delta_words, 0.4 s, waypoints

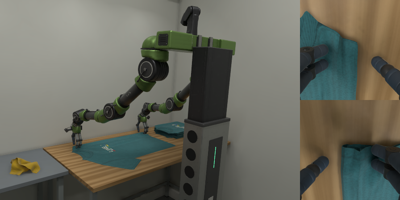R -38 621 2116, 2 100 -2, 74 -2 -68, 60, tips 0 -39 146, 12 38 147, -12 38 147. L -491 620 1702, 1 100 -2, -61 2 79, 61, tips 0 39 145, 12 -38 147, -12 -38 146. Base. Camera 1449, 1 16 99, 100 -5 0

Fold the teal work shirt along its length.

R left 7 up 3 away 8 tipaway 2 tipleft 3 open 1t500500500i500500500m500500500 L left 8 up 3 away 9 tipaway 2 tipleft 2t500500500i500500500m500500500 B500500500
